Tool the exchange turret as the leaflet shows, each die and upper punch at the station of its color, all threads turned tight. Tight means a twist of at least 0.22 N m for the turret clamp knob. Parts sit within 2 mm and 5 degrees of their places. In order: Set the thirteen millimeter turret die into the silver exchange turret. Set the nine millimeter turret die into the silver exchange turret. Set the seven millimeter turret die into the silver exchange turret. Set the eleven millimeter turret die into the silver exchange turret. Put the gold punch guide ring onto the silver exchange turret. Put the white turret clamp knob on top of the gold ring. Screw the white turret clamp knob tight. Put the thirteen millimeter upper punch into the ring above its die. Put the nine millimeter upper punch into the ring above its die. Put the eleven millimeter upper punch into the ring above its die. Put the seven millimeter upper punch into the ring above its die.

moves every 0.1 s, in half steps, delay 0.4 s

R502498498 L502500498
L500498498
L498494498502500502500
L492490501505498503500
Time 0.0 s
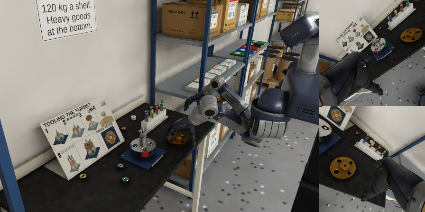C526 R556678601500600500418500557096t515488623i521606624m504606625r487607622l472604602e632675559 L531664503500600500582500443096t515512623i521394624m504394625r487393622l472396602e610657503

L486484503507498505500e484502503
L480476504511498506500e474504503
L474470505514496508500e470502503
L468462504514496512500e466500504
L464454505517496513500e460500505
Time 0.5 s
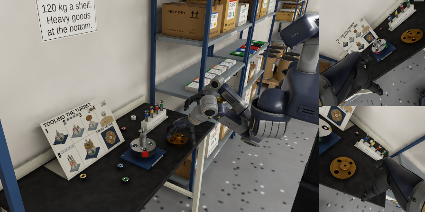C526 R556678601500600500418500557096t515488623i521606624m504606625r487607622l472604602e632675559 L530663504499600501582502443096t515512623i521394624m504394625r487393622l472396602e609656503

L462448503519496515500e454500504
L460442501521496516500e449502501
L457434500522496520500e445502498
L457428496522498522500e440502493
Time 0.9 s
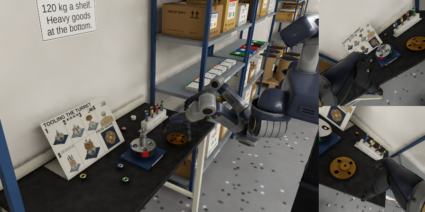C526 R556678601500600500418500557096t515488623i521606624m504606625r487607622l472604602e632675559 L524657505493599510583512445096t515512623i521394624m504394625r487393622l472396602e603657504

L460422491522498522500e435502490
L463418488522498522500e432502484
L465416486521500525500e429502478
L470414483517502527500e428502473
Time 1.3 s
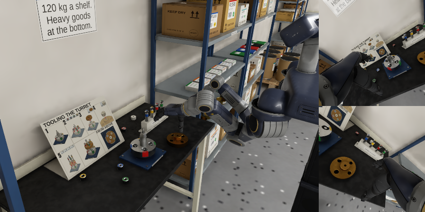C526 R556678601500600500418500557096t515488623i521606624m504606625r487607622l472604602e632675559 L513642507478594526581533452096t515512623i521394624m504394625r487393622l472396602e589657504

L476416480515504528500e426502465
L482418479515506526500e425502459
L490422477513508526500e428502450
L496428478509508525500e431502444
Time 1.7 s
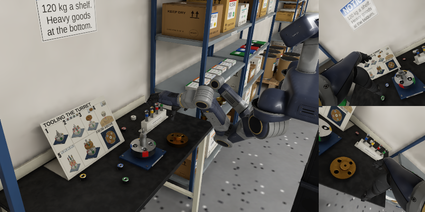C526 R556678601500600500418500557096t515488623i521606624m504606625r487607622l472604602e632675559 L505626506464585538575551458096t515512623i521394624m504394625r487393622l472396602e577657501

L503438481504510524500e435502437
L507448482500512520500e440502430
L512456486497512517500e443500423
L516466489495514515500e448500418
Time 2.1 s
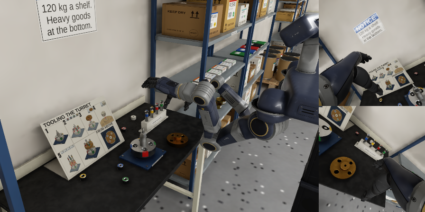C526 R556678601500600500418500557096t515488623i521606624m504606625r487607622l472604602e632675559 L500608502450572548561569461096t515512623i521394624m504394625r487393622l472396602e560656492

L522476496492516512500e454498415
L523486504487516506500e459492412
L525496512482516501500e461484412
L524508518479516498500e468480412
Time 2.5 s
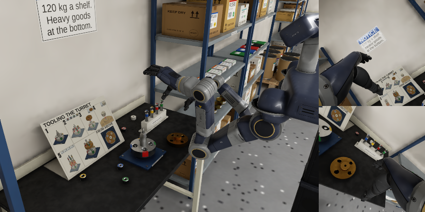C526 R556678601500600500418500557096t515488623i521606624m504606625r487607622l472604602e632674559 L501596499444564552547577456096t515512623i521394624m504394625r487393622l472396602e546656477

L522520520479514494500e474478415
L518532519477512488500e481474418
L513542516475508484500e484472424
L510550508474504482500e490470425
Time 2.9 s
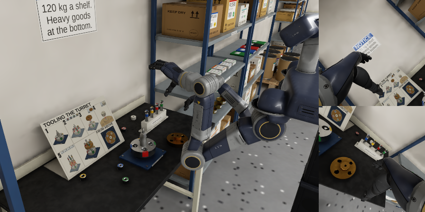C526 R556678601500600500418500557096t515488623i521606624m504606625r487607622l472604602e632675559 L505593500446566552537574444096t515512623i521394624m504394625r487393622l472396602e537654458

L506556501476502480500e496470423
L504560491476500478500e499472429
L501562486475496476500e501472439
L500562480477494476500e507472440
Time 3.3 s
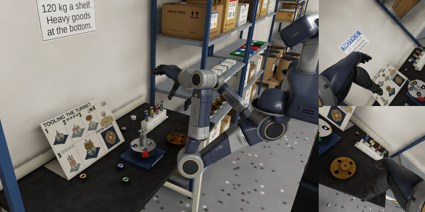C526 R556678601500600500418500557096t515488623i521606624m504606625r487607622l472604602e632675559 L509600503456579543537559428096t515512623i521394624m504394625r487393622l472396602e532648440

L502562475480492477500e512474441
L501558473482490479500e511476451
L501552471484490479500e512478455
L503546471486490480500e513480461
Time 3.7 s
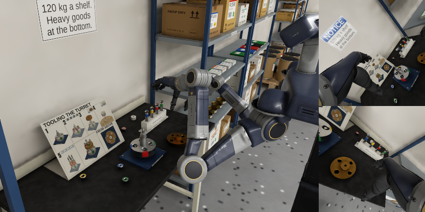C526 R556678601500600500418500557096t515488623i521606624m504606625r487607622l472604602e632675559 L510616501472593524547535419096t515512623i521394624m504394625r487393622l472396602e532640421

L503542473487490482500e510482468
L504536475489492486500e509482474
L504528479492492487500e508486478
L505520483494494491500e507490484
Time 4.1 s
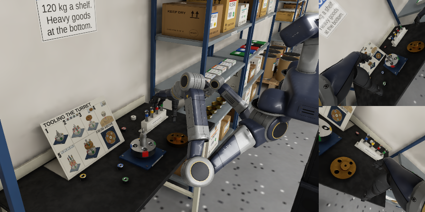C526 R556678601500600500418500557096t515488623i521606624m504606625r487607622l472604602e632675559 L510628495486598511556517419096t515512623i521394624m504394625r487393622l472396602e534636413

L504512489495496495500e504496489
L503506495497498496500e501496494
Le498496500
L502498500
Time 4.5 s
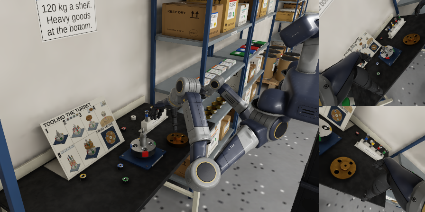C526 R556678601500600500418500557096t515488623i521606624m504606625r487607622l472604602e632675559 L511637489498600501563502423096t515512623i521394624m504394625r487393622l472396602e537632405

hold
hold
hold
hold
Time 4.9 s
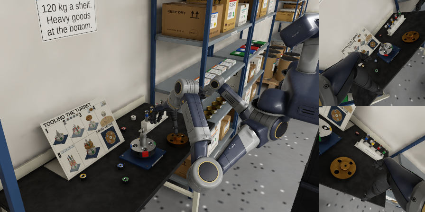C526 R556678601500600500418500557096t515488623i521606624m504606625r487607622l472604602e632675559 L511638488500600500564500423096t515512623i521394624m504394625r487393622l472396602e538631405

L506498499
hold
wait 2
R502492500e500492500 L504492501e498494502
R502478500e500478500 L504476501e498480502
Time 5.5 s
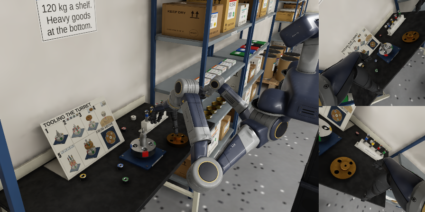C526 R556678601500600500418500557096t515488623i521606624m504606625r487607622l472604602e632675559 L511638488500600500564500423096t515512623i521394624m504394625r487393622l472396602e538631405

R502462500e498464500 L502460500e498464502
R504452499e496456503 L502452500e498454502
R504450499e497454505 L504450499e496452503
R502456502e498456502 L504454499e498458502
R502468502e502462498 L502468502e502466500
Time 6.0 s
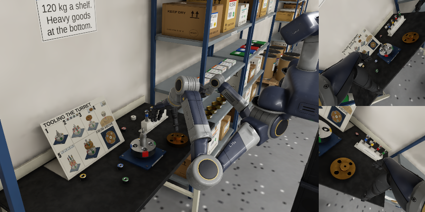C526 R555675601500600500418500557096t515488623i521606624m504606625r487607622l472604602e632672559 L511635488500600500564500423096t515512623i521394624m504394625r487393622l472396602e538629405

R502486500 L502486502
hold
hold
hold
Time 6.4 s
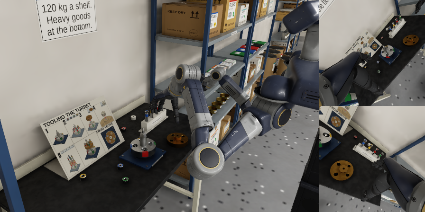C526 R556665601500600500418500557096t515488623i521606624m504606625r487607622l472604602e631663559 L511624488500600500564500423096t515512623i521394624m504394625r487393622l472396602e537619405

hold
hold
B504500500
L504498499 B511501500
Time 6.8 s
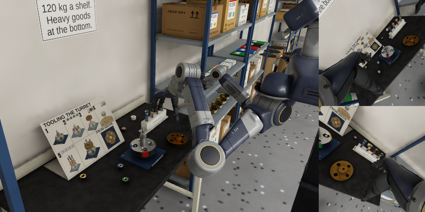C526 R555664601500600500418500557096t515488623i521606624m504606625r487607622l472604602e632661559 L511624488500600500564500423096t515512623i521394624m504394625r487393622l472396602e538617405

B519503500
B526504500
B533504500
B539504500
B544505500
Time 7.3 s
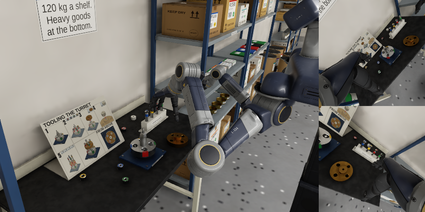C526 R554664602500600500418500557096t515488623i521606624m504606625r487607622l472604602e628661561 L509623489500600500564500423096t515512623i521394624m504394625r487393622l472396602e534617407

B548506500
B551506500
B553506500
B555506500
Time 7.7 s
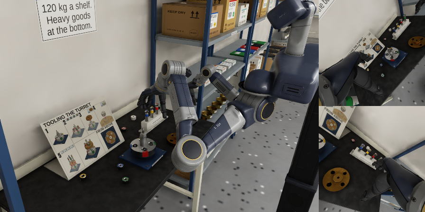C526 R539664610500600500418500557096t515488623i521606624m504606625r487607622l472604602e613661569 L495624497500600500564500423096t515512623i521394624m504394625r487393622l472396602e519617415

B555507500
B553507500
B550506500
B547505500
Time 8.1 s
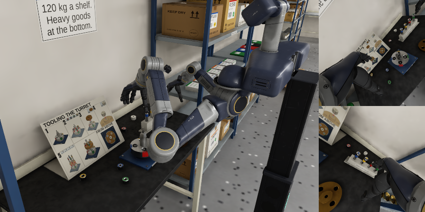C526 R519664621500600500418500557096t515488623i521606624m504606625r487607622l472604602e593661580 L475624507500600500564500423096t515512623i521394624m504394625r487393622l472396602e499617426

B542505500
B537504500
B530504500
B524503500
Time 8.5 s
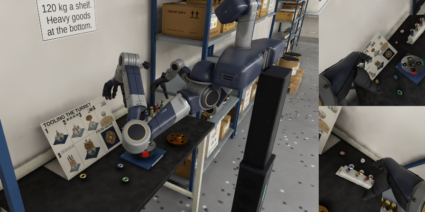C526 R501664630501600500418500557096t515488623i521606624m504606625r487607622l472604602e577661588 L456624517500600500564500423096t515512623i521394624m504394625r487393622l472396602e483617434

B516502500
B509501500
hold
hold
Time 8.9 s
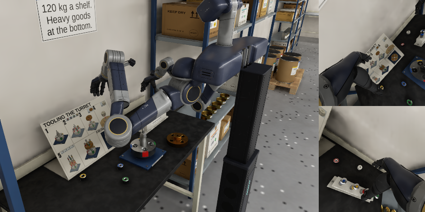C526 R486664638501600500418500557096t515488623i521606624m504606625r487607622l472604602e563661596 L442624525500600500564500423096t515512623i521394624m504394625r487393622l472396602e469617441

hold
hold
hold
hold
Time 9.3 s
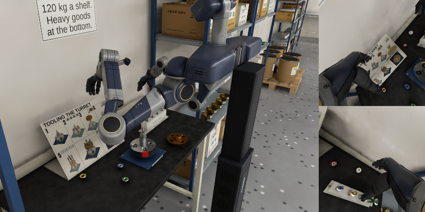C526 R482664640501600500418500557096t515488623i521606624m504606625r487607622l472604602e559661598 L438624527500600500564500423096t515512623i521394624m504394625r487393622l472396602e465617444

Li499500500m500507500r500502500
Li497500500m500533494r500520501l501508504
Li495500500m501555473r501551487l503537506
Li495500500m502550457r502562457l507561486
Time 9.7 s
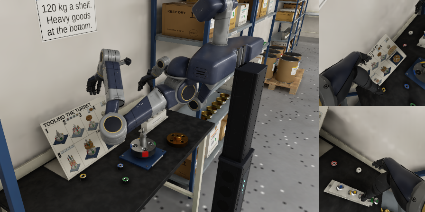C526 R482664640500600500418500557096t515488623i521606624m504606625r487607622l472604602e559661598 L438624527500600500564500423096t515512623i521394624m504394625r487393622l472396602e465617444

Lm502527461r502541448l506553460
Lr502515463l504526456
Lm500503492r501501487l500503474
Lm500501495l500500492
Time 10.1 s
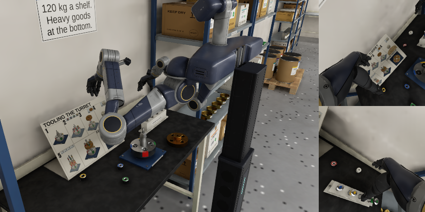C526 R482664640500600500418500557096t515488623i521606624m504606625r487607622l472604602e559661598 L438624527500600500564500423085t515512623i518395624m504429617r488419621l473409608e465617444

Lm500500496r500499496l501500495
hold
L501508496500502500500t500492502i500514502
L494526491500506500500t500488502i500517502
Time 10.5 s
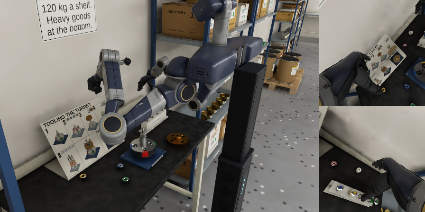C526 R482664640500600500418500557096t515488623i521606624m504606625r487607622l472604602e559661598 L438624527500600500564500423071t515512623i515395624m506456578r490461570l478461565e465617444

L487548484500512500500t500488501i500515501
L482568477500518500500t500489500i500511500
L477582472500524500500t500491500i500510500
L474588470500528502500t500490500i500504500e550554487
